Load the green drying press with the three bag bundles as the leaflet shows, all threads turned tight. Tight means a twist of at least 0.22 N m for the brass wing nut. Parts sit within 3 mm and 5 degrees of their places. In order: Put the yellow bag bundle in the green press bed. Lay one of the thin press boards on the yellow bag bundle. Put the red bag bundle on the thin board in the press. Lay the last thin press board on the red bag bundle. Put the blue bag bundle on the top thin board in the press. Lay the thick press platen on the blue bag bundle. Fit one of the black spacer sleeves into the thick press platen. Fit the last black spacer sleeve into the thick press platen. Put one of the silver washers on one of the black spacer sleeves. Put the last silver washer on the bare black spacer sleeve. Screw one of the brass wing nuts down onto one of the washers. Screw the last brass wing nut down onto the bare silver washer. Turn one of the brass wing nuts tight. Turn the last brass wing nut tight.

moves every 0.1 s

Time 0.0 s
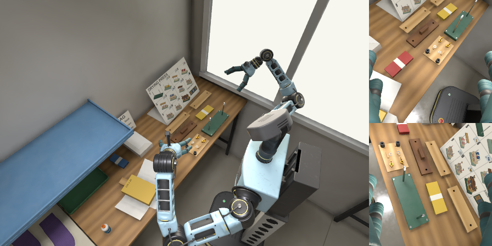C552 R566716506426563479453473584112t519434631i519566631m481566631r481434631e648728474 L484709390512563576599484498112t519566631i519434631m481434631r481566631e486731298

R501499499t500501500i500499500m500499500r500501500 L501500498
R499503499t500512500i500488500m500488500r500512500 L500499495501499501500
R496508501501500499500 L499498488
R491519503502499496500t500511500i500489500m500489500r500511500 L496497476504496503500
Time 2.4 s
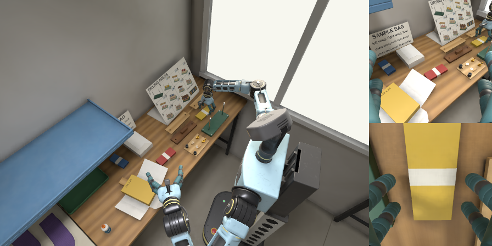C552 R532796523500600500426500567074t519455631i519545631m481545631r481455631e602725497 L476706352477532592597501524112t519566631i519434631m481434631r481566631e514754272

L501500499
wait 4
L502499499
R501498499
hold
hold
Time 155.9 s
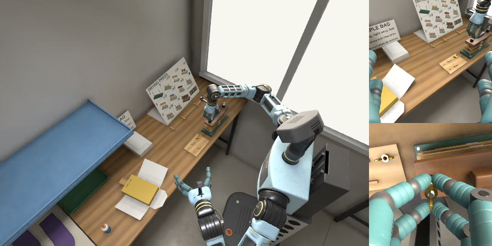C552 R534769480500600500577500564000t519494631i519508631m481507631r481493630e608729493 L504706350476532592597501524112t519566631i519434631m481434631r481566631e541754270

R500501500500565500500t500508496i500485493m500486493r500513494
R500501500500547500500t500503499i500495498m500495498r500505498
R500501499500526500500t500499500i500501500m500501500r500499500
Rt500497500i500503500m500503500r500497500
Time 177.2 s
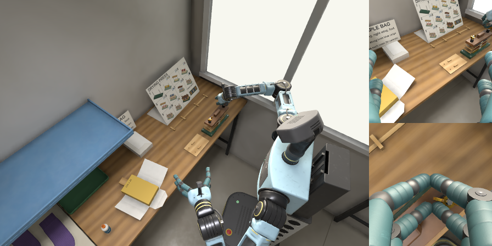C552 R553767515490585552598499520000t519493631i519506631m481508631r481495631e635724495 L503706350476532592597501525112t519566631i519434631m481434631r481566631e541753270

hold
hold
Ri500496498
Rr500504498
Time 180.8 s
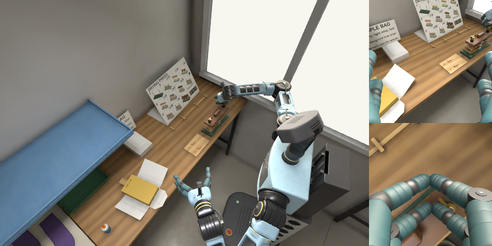C552 R553767517489585552598500521000t519493630i519506631m481507629r481494630e635724495 L503706350476532592597501525112t519566631i519434631m481434631r481566631e541753270

R518500522
R528500515
R533501506
R531502496m500502501
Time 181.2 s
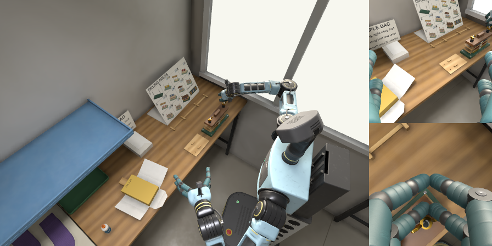C552 R561767522489585552598500521000t519493630i519506631m481505629r481492631e643722493 L503706350477532592597501524112t519566631i519434631m481434631r481566631e541754270

R525501484
R512500476r500504498
R499500472m500499500
R486500475
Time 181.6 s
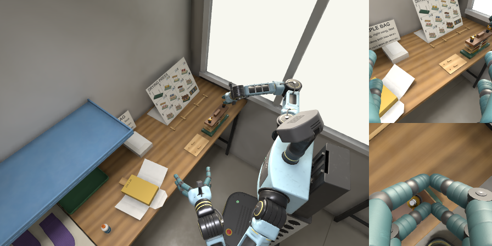C552 R565767515489585552598501520000t519493630i519506631m481508630r481495630e648720492 L504705350476532592597501524112t519566631i519434631m481434631r481566631e541753270

R476501481
R470500493
R470500504
R477500515
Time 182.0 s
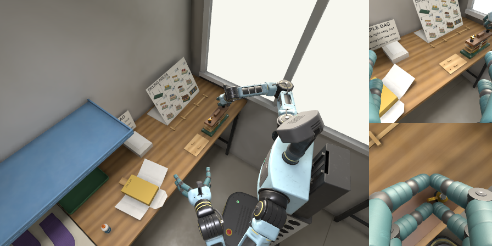C552 R555768513489585552598500521000t519493630i519506631m481509630r481495630e638724494 L503706350476533592597501524112t519566631i519434631m481434631r481566631e541753270

R489500523
R503500526
R516500523
R526500516
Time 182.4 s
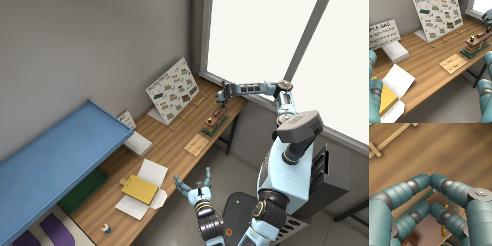C552 R555767520489585552598500521000t519493630i519506631m481504629r481492631e637724494 L503706350476532592597501525112t519566631i519434631m481434631r481566631e541753270

R531501507i500497498
R528501501m500502501
R519502499m500503501r500505498
hold
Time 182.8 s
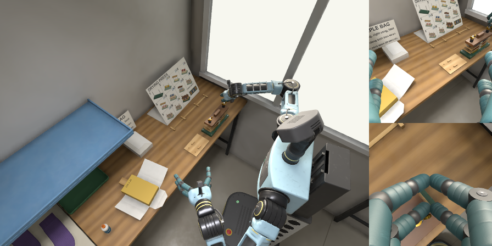C552 R563768521489585552598501521000t519493630i519506630m481507629r481493631e646721492 L504705350477532592597501524112t519566631i519434631m481434631r481566631e541754270

hold
hold
hold
R501493499m500498500r500504499
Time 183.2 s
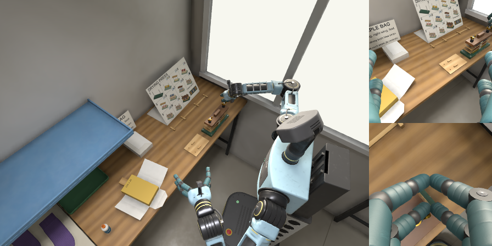C552 R563768521489585552598500521000t519493630i519506630m481507629r481493630e646721492 L504705350476532592597501524112t519566631i519434631m481434631r481566631e541753270

R499488497
R491483488500498500500
R481482477499495500500m500498499r500504498
R470486466499491500500
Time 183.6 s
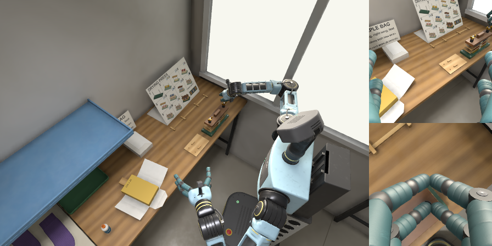C552 R559762517487585551597500524000t519493630i519506630m481507630r481494630e643722493 L504705350476532592597501524112t519566631i519434631m481434631r481566631e541753270

R463492459499487500500e467505507 Le500500500
R459497455500484500500m500497499
R458498454500482500500
R458499453500482500500
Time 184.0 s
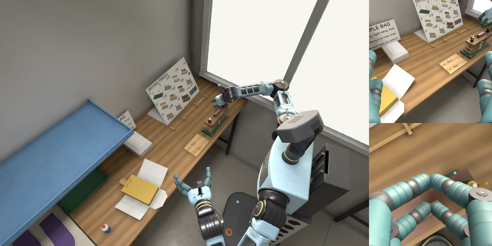C552 R545761502479585548591500541000t519493630i519506630m481507630r481494630e632724495 L504705350476533592597501525112t519566631i519434631m481434631r481566631e541753270

R459500454500483500500
R463505458500486501500i500496499
R469511465500489501500
R480515477
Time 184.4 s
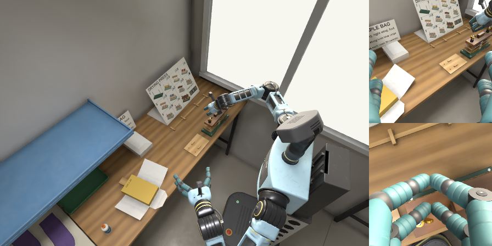C552 R532763488471585544583500555000t519493630i519506630m481507630r481494630e618727495 L503706350476533592597501525112t519566631i519434631m481434631r481566631e541753270

R492516488
R506511500
R517506505
R524501502
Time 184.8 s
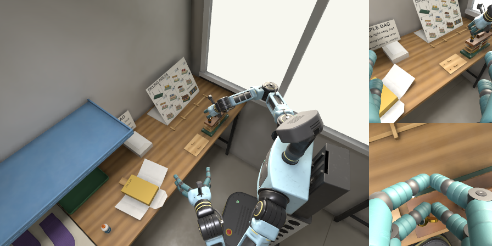C552 R533767487470585544583500556000t519493630i519506631m481507630r481494630e618728495 L503706350476532592597501524112t519566631i519434631m481434631r481566631e541754270

R524500493
R517500482
R508500475r500505498
R497501473500499499500
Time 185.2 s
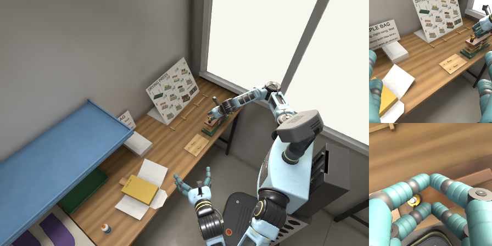C552 R538767482470585544583501556000t519493630i519506631m481507630r481495630e622727495 L504705350476532592597501524112t519566631i519434631m481434631r481566631e541754270

R486501475
R478501483
R474501491e471502495
R480500496m500495498
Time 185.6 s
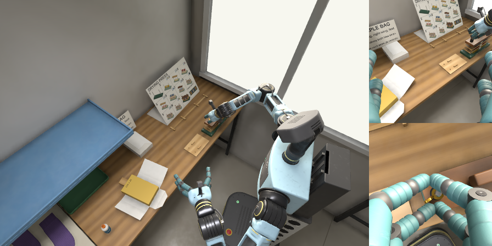C552 R532768477471585543582500557000t519493630i519506631m481510631r481499628e613729494 L504705350476532592597501524112t519566631i519434631m481434631r481566631e541753270

Rr500498501
hold
hold
hold
R500493500
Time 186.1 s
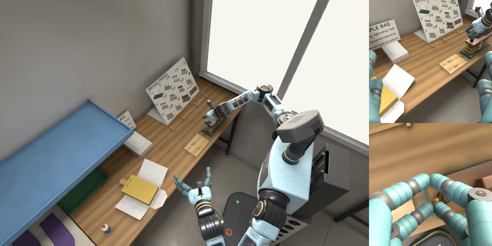C552 R530767477470585543582500557000t519493630i519506631m481510631r481496629e611729494 L504705350476532592597501524112t519566631i519434631m481434631r481566631e541753270

R500487500500499499500
R500483501500492494500t500499500i500501499m500498499r500497500
R501484502500483489500t500493500i500507500m500505500r500491501
R502487502500475484500t500490501i500511501m500509501r500487502
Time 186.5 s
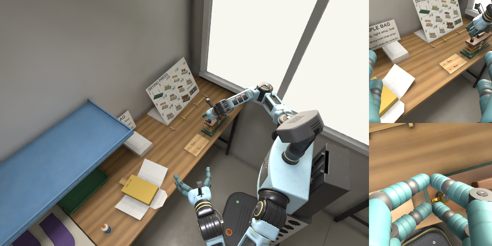C552 R530763477472587541577495563000t519491630i519507630m481509630r481493630e610727494 L503706350476532592597501524112t519566631i519434631m481434631r481566631e541754270

R503490502499470482500i500510501m500509501
R504494503498468481500
R504497503498466481500m500502500r500497500
R504500504497466482500i500501500
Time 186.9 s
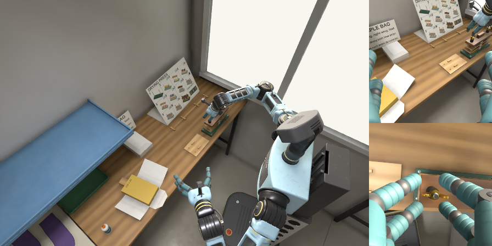C552 R531761478479593530547482587018t519483631i519517631m481518631r481483631e610725494 L504705350476532592597501524112t519566631i519434631m481434631r481566631e541754270

R504502503496465483500t500501500m500499500r500501500
R504502503495465485500r500501500
R504503503495464486500
R504504503494464487500i500499500m500499500r500501500
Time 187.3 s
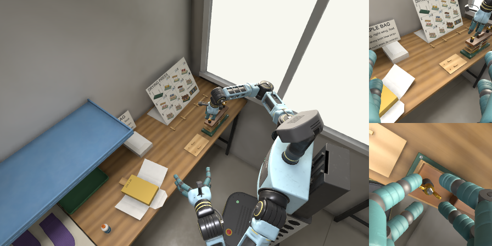C552 R532762478487597518504482598017t519484631i519517631m481517631r481483631e610724494 L504706350476532592597501524112t519566631i519434631m481434631r481566631e541754270

R504504503493464488500
R504505503493464489500
R503505503492465491500
R503505503493469493500
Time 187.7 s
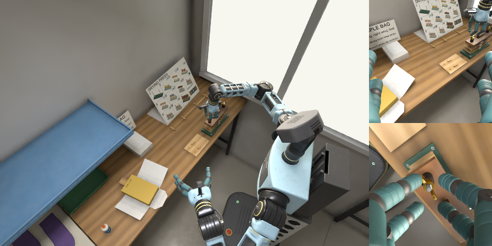C552 R533764479495600506461493592016t519484631i519516631m481516631r481484631e609725494 L504706350476532592597501524112t519566631i519434631m481434631r481566631e541754270

R503505502494476495500
R503503501496485497500
hold
hold
